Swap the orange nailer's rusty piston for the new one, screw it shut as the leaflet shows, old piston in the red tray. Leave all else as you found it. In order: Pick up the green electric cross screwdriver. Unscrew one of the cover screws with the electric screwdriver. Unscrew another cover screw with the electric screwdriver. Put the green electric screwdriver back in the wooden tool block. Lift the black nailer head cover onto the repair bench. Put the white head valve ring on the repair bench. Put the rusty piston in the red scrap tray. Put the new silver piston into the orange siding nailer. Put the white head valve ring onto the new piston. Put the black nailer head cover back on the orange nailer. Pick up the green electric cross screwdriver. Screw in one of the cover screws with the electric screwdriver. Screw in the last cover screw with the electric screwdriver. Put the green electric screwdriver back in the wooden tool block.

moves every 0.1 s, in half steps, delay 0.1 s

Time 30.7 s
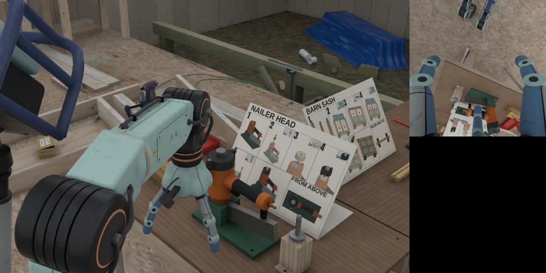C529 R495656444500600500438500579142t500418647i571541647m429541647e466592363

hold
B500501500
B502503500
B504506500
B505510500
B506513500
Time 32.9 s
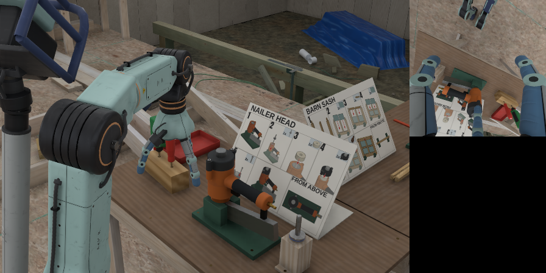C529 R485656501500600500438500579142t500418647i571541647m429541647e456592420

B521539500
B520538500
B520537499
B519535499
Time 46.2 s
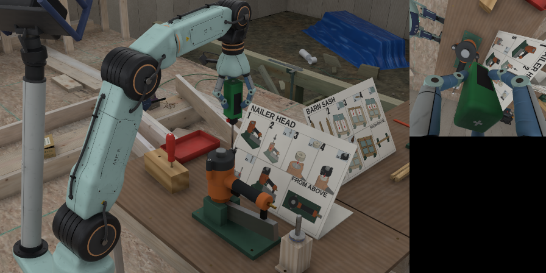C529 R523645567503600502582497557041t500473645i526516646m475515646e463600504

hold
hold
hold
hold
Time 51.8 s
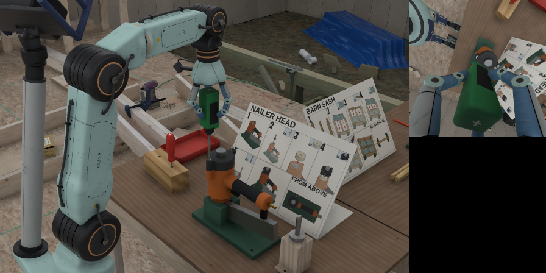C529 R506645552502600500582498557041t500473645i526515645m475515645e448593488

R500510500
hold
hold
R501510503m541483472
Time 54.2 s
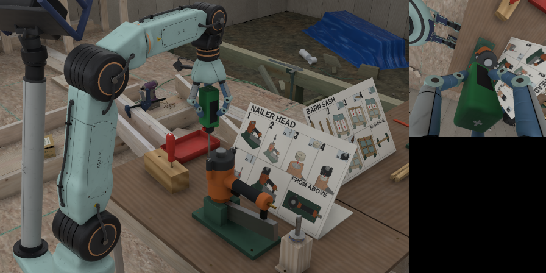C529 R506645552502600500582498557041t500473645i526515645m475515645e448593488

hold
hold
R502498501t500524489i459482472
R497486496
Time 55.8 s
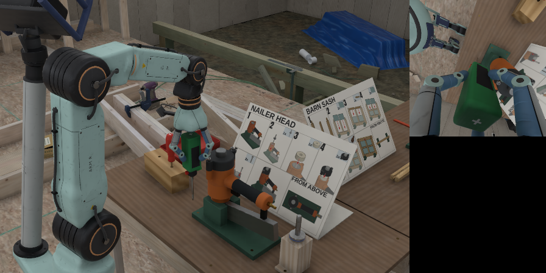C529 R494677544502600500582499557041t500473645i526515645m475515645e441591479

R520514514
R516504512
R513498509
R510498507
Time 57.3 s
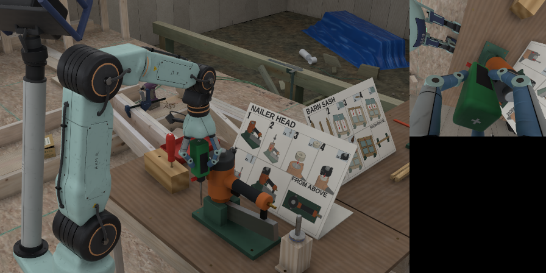C529 R499682548502600500582499557042t500473646i526515645m475515645e445592485

R462486501
R450482524
R448480555
R452480579
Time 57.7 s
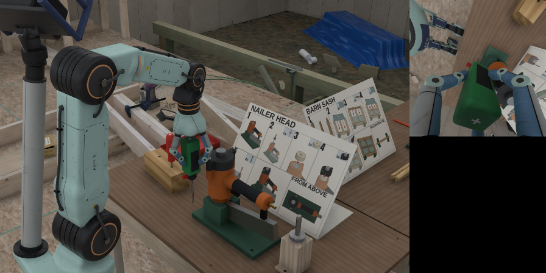C529 R493680548502600500582498557042t500473646i526515645m475515645e443591481

R452480588
R452482588
R451482590
R453480590
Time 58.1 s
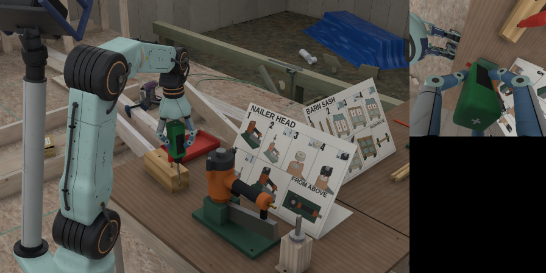C529 R482676564503600499582498557042t500473646i526515645m475515645e448593488

R453480590
R454482589
R457486590
R462492595
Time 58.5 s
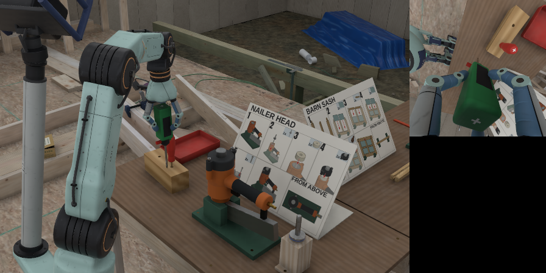C529 R470671586503600499582498557042t500473646i526515645m475515645e451596503

R469502598
R475510599
R485518598
R493526595
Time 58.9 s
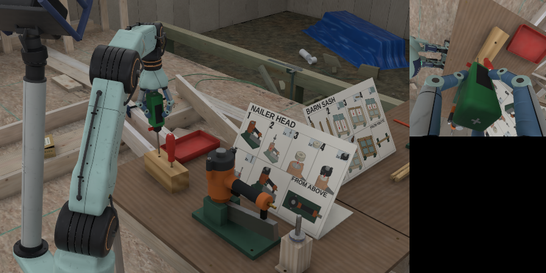C529 R464671605502600499582499557042t500473646i526515645m475515645e451605522

R497528583
R498528566
R500534540
R501538516
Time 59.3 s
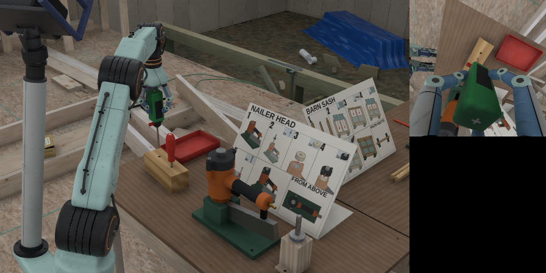C529 R462677626502600499582499557042t500473646i526515645m475515645e450618540

R501528503
R501514498500498500500
hold
R500500500
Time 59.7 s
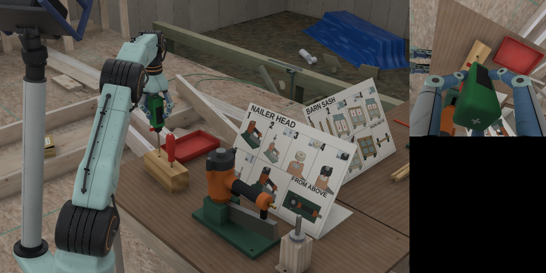C529 R462684628502600499582499557042t500473646i526515645m475515645e451620542

hold
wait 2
R503502499
R503508499499500502500
R503510499
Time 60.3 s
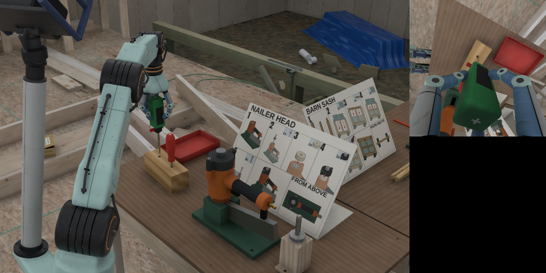C529 R462684628502600499582499557042t500473646i526515645m475515645e451620542

R500508500
R500508500
R500508500501500503500
R501510498
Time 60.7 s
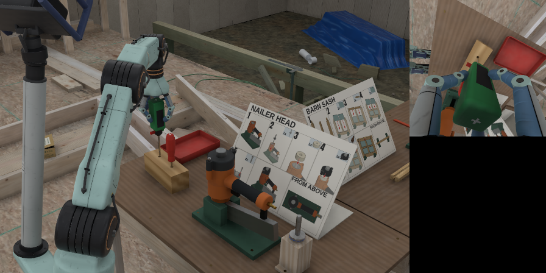C529 R462686628501600499582500557042t500473646i526515645m475515645e451620543

R501510498
R500508500
hold
hold
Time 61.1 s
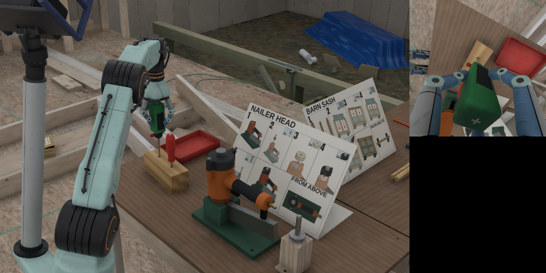C529 R462689628500600499582501557042t500473646i526515645m475515645e452620543

hold
R500508500
R500520500
R500538500
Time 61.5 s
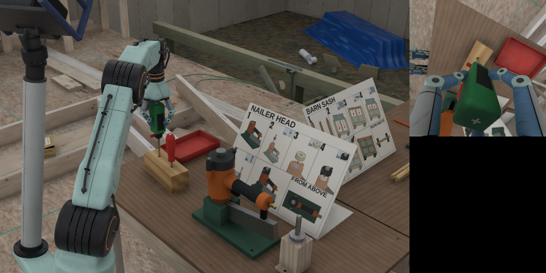C529 R462690628500600499582500557042t500473646i526515645m475515645e452620543

R500548500
R501544498t501523490i458484472
R501532498
R498520499
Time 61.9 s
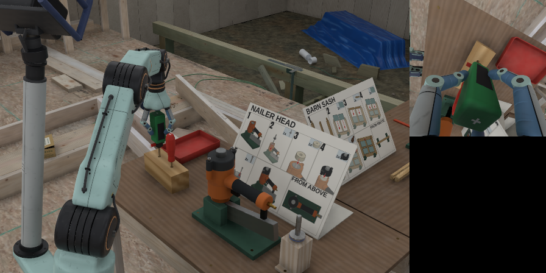C529 R462700628500600499582501557042t500473646i526516645m475515645e452622544

R500512500
R500506500
hold
hold
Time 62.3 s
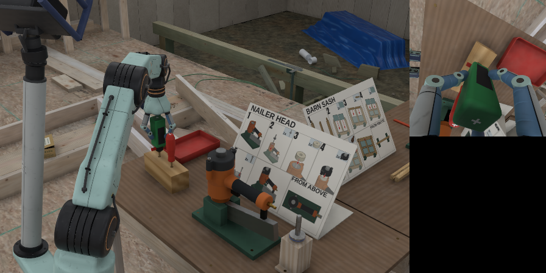C529 R462703628500600499582500557042t500473646i526516645m475515645e452622544

R501504498t500512496i477490490m523490490
R501504498498502499500t500499500i499500500m501500500
R498504499t500498500i501501500m499501500
Rt500496500i503502500m497502500
R498494499t500488500i508505500m492505500
R498478499t500488500i510506500m490505500
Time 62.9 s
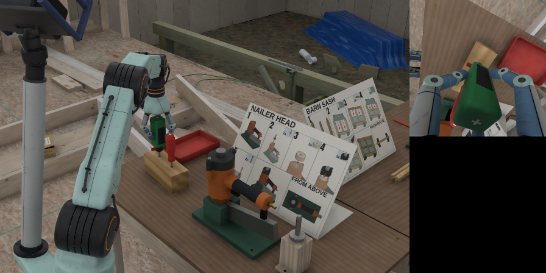C529 R462703628501600499582500557047t500470646i529517646m473517646e452622545

R497452501i508505500m493503500
R497432501502500501500t500497500i502501500
R500414500i499499501m500500501
R502406496t500493501i505502501m494503501
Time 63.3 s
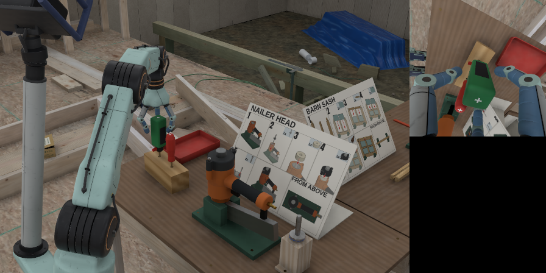C529 R461694628500600499582500557068t500459646i537522646m464521646e452621543

R512416484500502500500t500487501i511506501m489506501
R526432466500506500500t500488500m489506500
R545458442500510500500
R558482424500512500500
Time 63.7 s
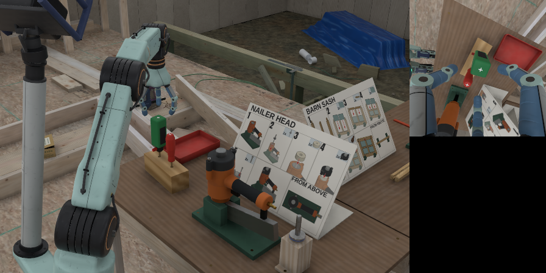C529 R463677626500600500583500556083t500450647i543525647m458524647e452616538

R563492418498514499500
R564492416498514499500
R562492419500514500500
R563492418500514500500
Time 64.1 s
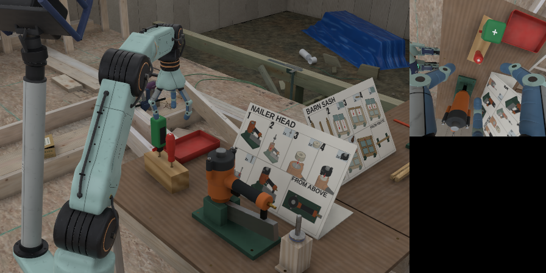C529 R478673607500600500589500546093t500446647i547527647m453527647e456606523

R564492416498514499500
R563492418498514499500
R563492418498516499500
R561492418498514499500
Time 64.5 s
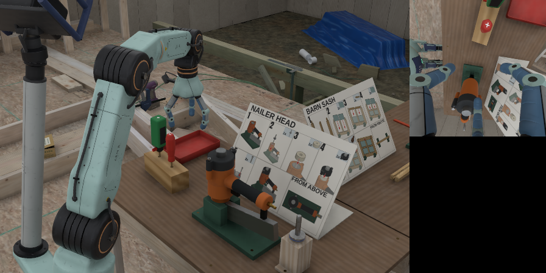C529 R492671589500600501593500536093t500446647i547527647m453527647e457600509

R563494418498514499500
R562494419498514499500
R558494424498514499500
R552496432498512499500
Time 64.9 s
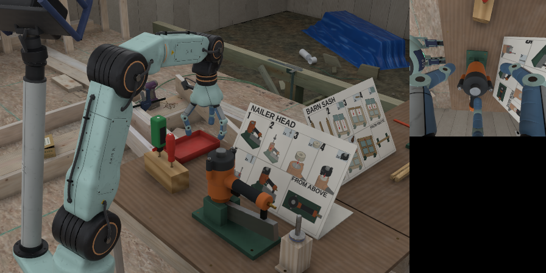C529 R506669570500600500597500526093t500446647i547527647m453527647e456597500

R536514455498508499500
R517530479
R505528494
R501516498
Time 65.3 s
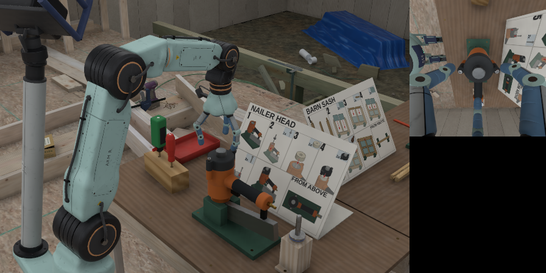C529 R514672560500600500598500520093t500446647i547527647m453527647e456596497

hold
R499502502
hold
hold
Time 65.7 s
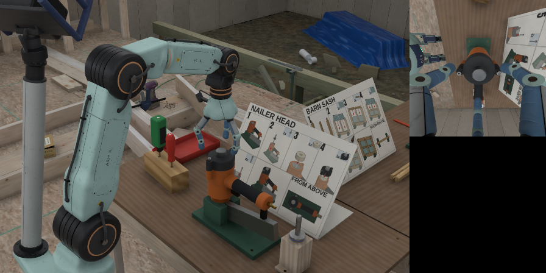C529 R514674560500600500598500520093t500446647i547527647m453527647e456596497

R502512501
R501526503500498500500
R501540503
R501548503
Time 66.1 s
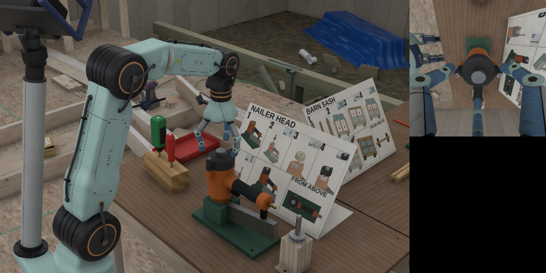C529 R514677560500600500598500521093t500446647i547527647m453527647e457596498

R500544500
R500532500
R500516500
hold
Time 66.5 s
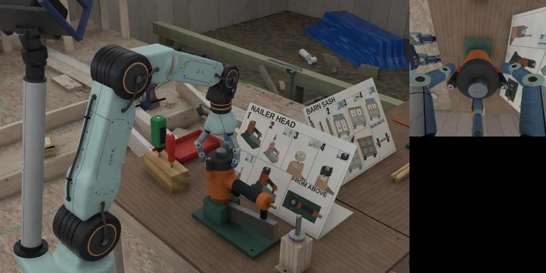C529 R514686560500600500598500521093t500446647i547527647m453527647e458597499

hold
R500500500t500505500i496498500m504498500
hold
Rt500505500i496498500m504498500
Rt500505500i496498500m504497500
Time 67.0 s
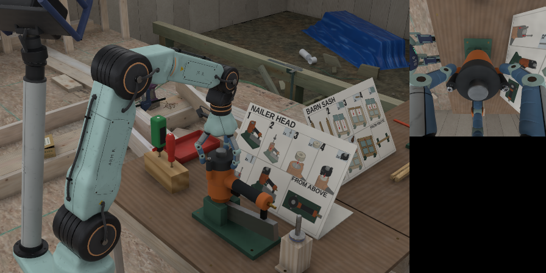C529 R514687560500600500598500521087t500449647i545526647m455526647e459597499

Rt500505500i496498500m504497500
Rt500505500i496497500m504497500
Rt500505500i496497500m501500500
Rt500499500i496497500
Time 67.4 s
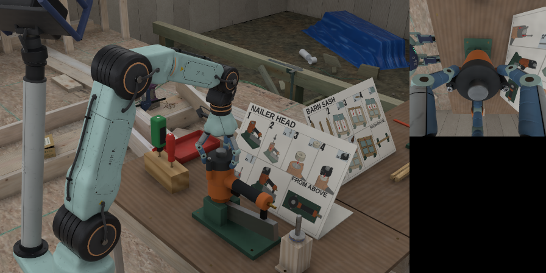C529 R514687560500600500598500521078t500454647i541524647m458524647e459597499

Rt500504499i495497499m505497499
Rt500510498i487493497m514491497
Rt500518497i480489495m522487495
Rt500518496i478488494m523487494
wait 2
R500486500
R500472500m522486494
R500458500
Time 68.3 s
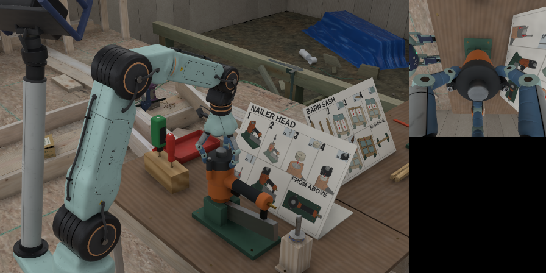C529 R514686560500600500598500521074t500456646i539522646m460523646e458597499

R496446500
R479446501
R459454502
R429472503499498502500
